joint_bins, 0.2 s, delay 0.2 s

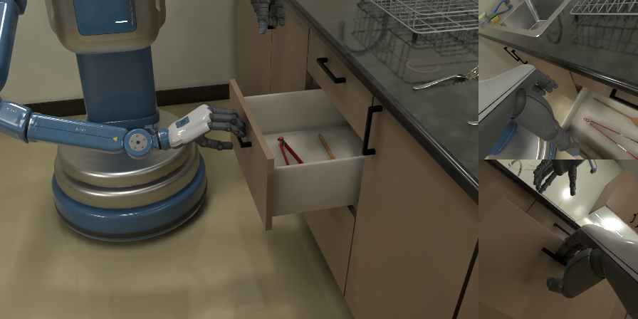R joints 54 16 -92 90 14 21 39, 531 325 122, -2 84 -54, -2 54 84, 42, tips 21 34 177, 30 98 178, 6 98 178, -18 99 172, -39 103 155. L joints 1 121 8 139 -66 100 18, 387 474 398, 26 6 -96, 82 -54 19, 136, tips 21 15 175, 30 -148 177, 6 -149 178, -18 -150 173, -40 -147 146. Torso joints 75. Camera 1848 60 933, -81 18 -55, 22 98 -1

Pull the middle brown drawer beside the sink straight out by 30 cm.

128 132 128 131 128 129 128 76 128 128 128 128 128 128 128 128 128 128 128 128 128 128 128 128 128 128 128 128 128 128 255 128 128 128 128 128 128 128 128 128 128 128 128 128 128 128 128
